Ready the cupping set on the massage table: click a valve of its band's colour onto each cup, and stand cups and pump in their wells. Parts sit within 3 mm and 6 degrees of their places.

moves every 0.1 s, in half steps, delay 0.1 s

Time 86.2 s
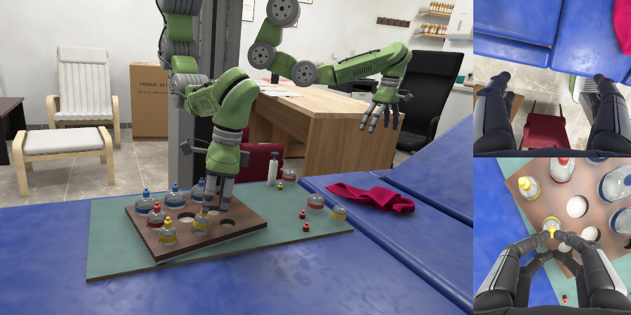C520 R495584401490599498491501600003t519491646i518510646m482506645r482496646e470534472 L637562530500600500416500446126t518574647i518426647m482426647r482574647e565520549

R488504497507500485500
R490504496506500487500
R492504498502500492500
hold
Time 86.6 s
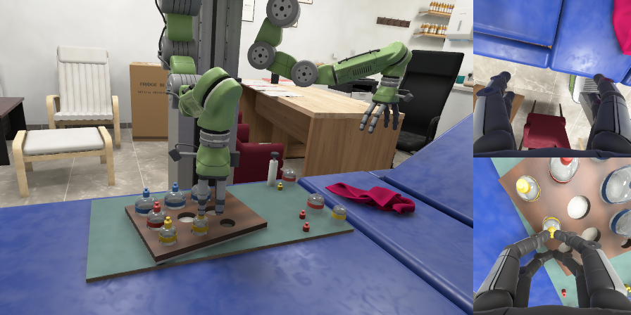C520 R493585400500600502491498600003t519491646i518510646m482506645r482496646e468534471 L637562530500600500416500446126t518574647i518426647m482426647r482574647e565520549

hold
hold
hold
Rt500511495i500483492m500485492r500516492
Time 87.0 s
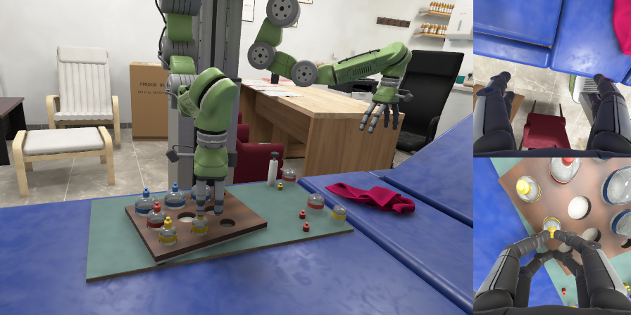C520 R493585400501600502491498600003t519491646i518510646m482506645r482496646e467534471 L637562530500600500416500446126t518574647i518426647m482426647r482574647e565520549

R499498502t500504498i500493497m500493497r500507497
Rt500499500i500501500m500501500r500499500
Rt500499500r500499500
Rt500498500i500502500m500501500r500498500
Rt500498500i500502500m500502500r500498500
R497496501t500496500i500504500m500505500r500496500
R499492502t500494500i500506500m500507500r500490500
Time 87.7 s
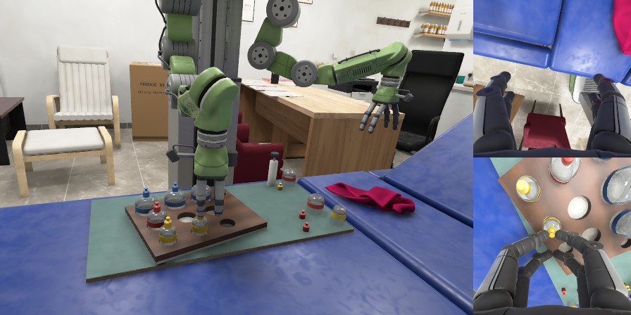C520 R493585400501600502491498600009t519488646i518513646m482509646r482493646e467534471 L637562530500600500416500446126t518574647i518426647m482426647r482574647e565520549

R503478502t500496500i500504500m500507500
R513466506
R542470512497502501500t500499500
R573486519497504501500r500498500
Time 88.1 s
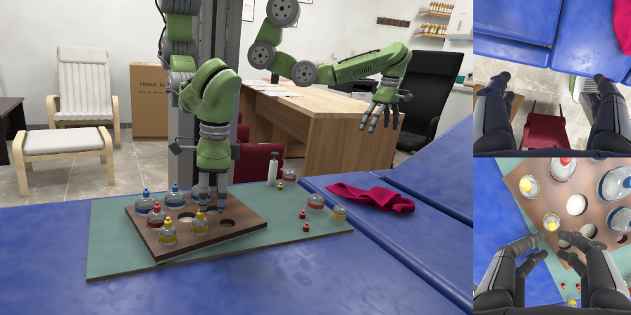C520 R495580401501600502491498600018t519483646i518517646m482516646r482484646e468533471 L637562530500600500416500446126t518574647i518426647m482426647r482574647e565520549

R596496523497504501500
R604498526497504501500
R605500527500506500500
R605502527500506500500
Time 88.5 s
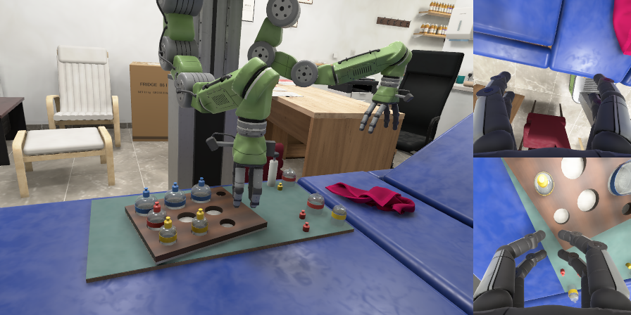C520 R514580405500600500494500600019t519482646i518517646m482517646r482483646e474532470 L637562530500600500416500446126t518574647i518426647m482426647r482574647e565520549

R605504527
R605510527499504497500e552482492
R604518526499506497500
R602526525499506497500
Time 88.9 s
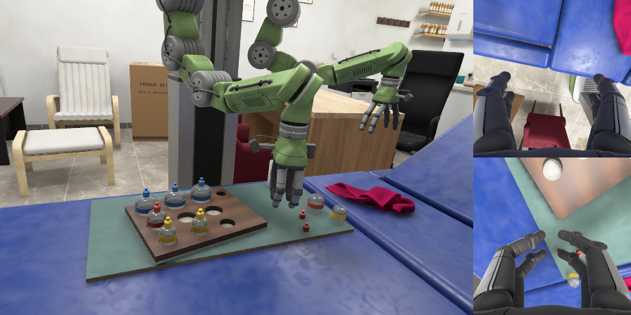C520 R534581410499600500497500600019t519482646i518517646m482517646r482482646e485530468 L637562530500600500416500446126t518574647i518426647m482426647r482574647e565520549

R590538522499504497500
R573544519499504497500
R548544513
R526538507
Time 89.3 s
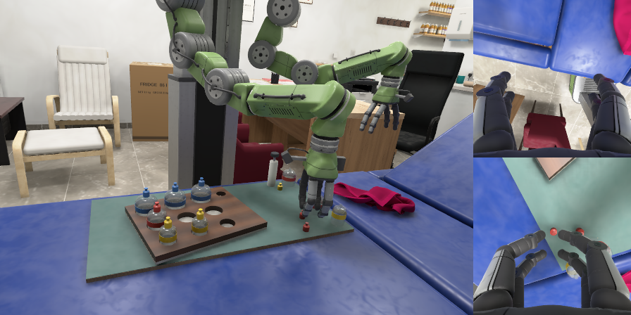C520 R554590415499600500501500600019t519482646i518517646m482517646r482482646e496527466 L637562530500600500416500446126t518574647i518426647m482426647r482574647e565520549

R508524502
hold
hold
hold
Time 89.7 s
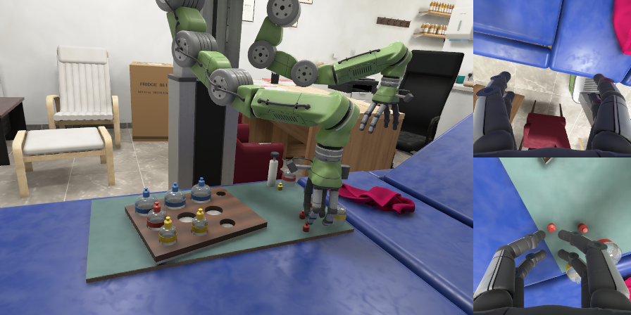C520 R557594416500600500501500600019t519482646i518517646m482517646r482482646e498527466 L637562530500600500416500446126t518574647i518426647m482426647r482574647e565520549

hold
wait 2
R496498500
hold
hold
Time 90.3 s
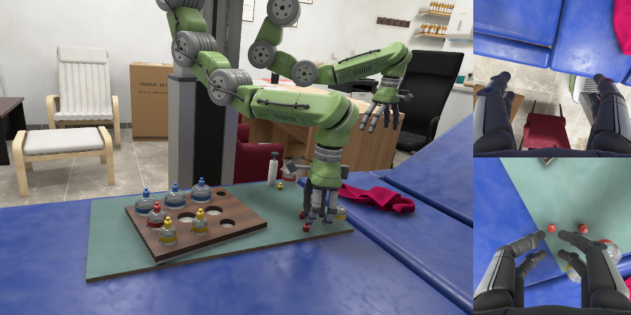C520 R557594415500600500501500600019t519482646i518517646m482517646r482482646e498527466 L637562530500600500416500446126t518574647i518426647m482426647r482574647e565520549

R498498499
hold
R497506501
R496518502
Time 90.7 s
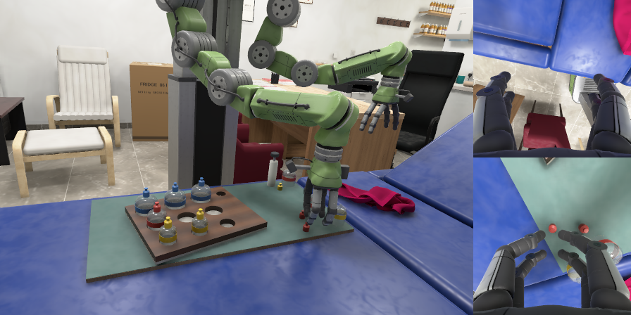C520 R557594415500600500501500600019t519482646i518517646m482517646r482482646e498527466 L637562530500600500416500446126t518574647i518426647m482426647r482574647e565520549

R496524502t500504500i500496500m500496500r500504500
R497520501
R497512501t500504500i500496500r500504500
Rt500504500i500496500m500496500r500504500
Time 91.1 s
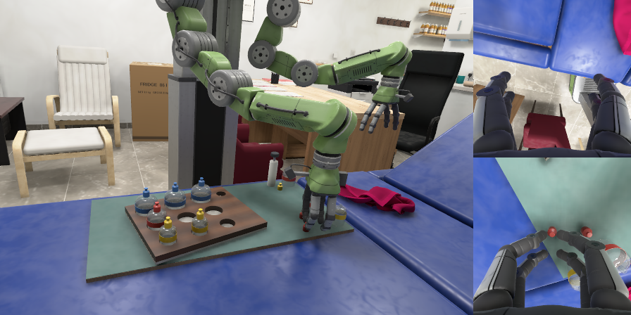C520 R556598415500600500501500600013t519486646i518514646m482514646r482485646e498528466 L637562530500600500416500446126t518574647i518426647m482426647r482574647e565520549

Rt500504500i500496500r500504500
Rt500504500i500496500m500496500r500504500
Rt500499500i500501500m500496500r500504500
Rt500499500i500501500r500504500
